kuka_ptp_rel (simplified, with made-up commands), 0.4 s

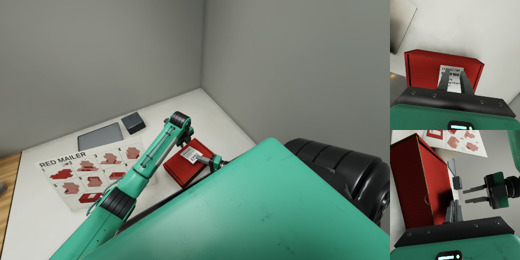R joints -34 38 -16 114 8 12 -74, 389 -235 119, 84 51 -17, 17 4 98, 0. L joints 39 -14 -62 73 27 -99 78, 492 -207 143, 6 -5 -100, 22 -97 7, 26. Torso joints 869. Base. Head -32 53. Camera 118 -42 802, 51 -32 -80, -53 -85 0

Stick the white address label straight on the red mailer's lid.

R: PTP_REL {A1 0.89, A2 -0.89, A3 -1.33, A4 -3.73, A5 -0.55, A6 2.81, A7 -0.36}
R: GRIP(0.0)
L: PTP_REL {A1 1.10, A2 -0.42, A3 -5.79, A4 -7.21, A5 4.82, A6 4.43, A7 1.77}
